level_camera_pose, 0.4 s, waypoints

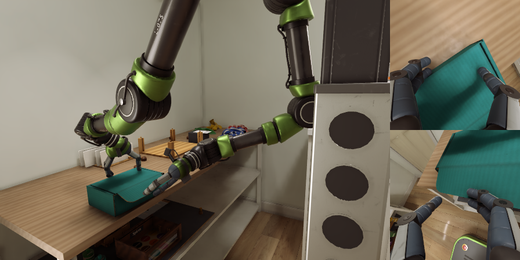R -151 333 741, -81 58 -4, 18 33 93, 48, tips 0 -34 146, 12 30 146, -12 32 147. L -285 324 907, 3 93 37, 95 -14 27, 89, tips 0 54 146, 12 -53 147, -12 -53 147. Base. Camera 407, -1 18 98, 100 3 0
R462583435419558496518533593048t500500500i500500500m500500500 L429581477503593537595486527089t500500500i500500500m500500500 B500500500

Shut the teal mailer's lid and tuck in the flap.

R461586436410545501513525596053i500508502m500502500 L429581477504593537595485527090t500501499i500501500m500500499
